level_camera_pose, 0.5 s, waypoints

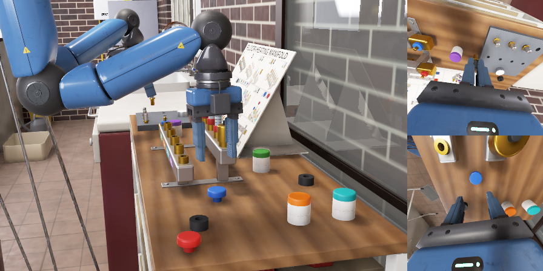R 18 254 856, 2 100 -6, 95 0 30, 52. L -170 232 1454, 26 96 5, -19 0 98, 10. Base. Camera 1261, -1 25 97, 100 2 0
R504563464502600494595500530052 L458558613526596505481500598010 B500500500

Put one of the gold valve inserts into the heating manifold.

R506559458513599490563500578052 L469555567526597504482501598000
